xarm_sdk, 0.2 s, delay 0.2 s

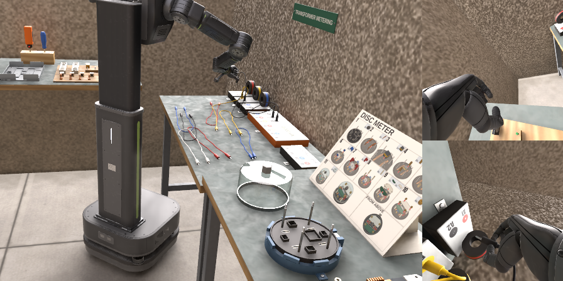R 572 -306 126, 49 -68 -55, 83 56 4, 2, tips 14 28 90, 15 47 91, 5 38 53, -9 36 47, -18 36 43. L 394 346 350, 0 0 -100, -99 17 0, 11, tips 15 -23 91, 14 -56 92, 5 -37 63, -9 -34 55, -18 -33 50. Base. Camera -1530 -1152 731, 83 39 -40, 46 -89 8
right.set_servo_cartesian([572.1, -306.4, 126.5, 175.9, 56.3, 120.7])
right.set_gripper_position(21)
right.move_thumb(14.5, 27.7, 90.1)
right.move_index(15.5, 46.8, 91.5)
right.move_middle(5.3, 37.8, 52.6)
right.move_ring(-8.7, 36.2, 46.7)
right.move_little(-18.4, 35.5, 42.8)
left.set_servo_cartesian([393.8, 346.4, 350.0, -179.9, 0.0, -99.9])
left.set_gripper_position(117)
left.move_thumb(14.7, -23.0, 90.7)
left.move_index(14.3, -56.5, 91.7)
left.move_middle(5.4, -36.9, 62.5)
left.move_ring(-8.5, -34.0, 55.5)
left.move_little(-18.3, -32.9, 50.0)
base.move(0.0, 0.0, 0.0)

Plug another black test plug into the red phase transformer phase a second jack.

right.set_servo_cartesian([587.0, -314.3, 84.0, 175.1, 61.9, 122.7])
right.set_gripper_position(0)
right.move_thumb(16.8, 42.5, 82.5)
right.move_index(18.8, 33.2, 82.9)
right.move_middle(5.2, 37.9, 52.9)
right.move_ring(-9.0, 35.6, 47.2)
right.move_little(-18.0, 35.3, 43.1)
left.set_servo_cartesian([393.7, 346.3, 349.9, -179.9, 0.0, -99.9])
left.set_gripper_position(116)
left.move_index(14.5, -56.1, 91.3)
left.move_middle(5.4, -36.4, 61.9)
left.move_ring(-8.6, -34.2, 54.8)
left.move_little(-18.2, -32.9, 50.1)
base.move(0.0, -0.1, 0.0)
